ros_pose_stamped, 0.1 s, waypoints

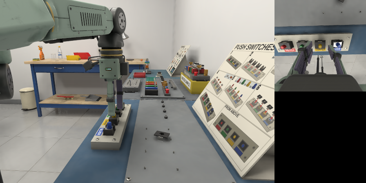R 571 -34 67, 0 0 -100, -29 -96 0, 49. Base. Camera 541 -551 246, 19 95 -25, 98 -20 0
pose: {position: {x: 0.5715, y: -0.0344, z: 0.0672}, orientation: {x: 0.989, y: -0.149, z: 0.002, w: 0.002}}
gripper: {position: 0.0493}
base: {forward: 0.0000, left: 0.0000, turn_left: 0.000}

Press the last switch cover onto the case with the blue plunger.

pose: {position: {x: 0.6067, y: -0.0620, z: 0.0672}, orientation: {x: 0.918, y: -0.397, z: 0.001, w: 0.001}}
gripper: {position: 0.0500}
base: {forward: 0.0002, left: 0.0005, turn_left: 0.000}
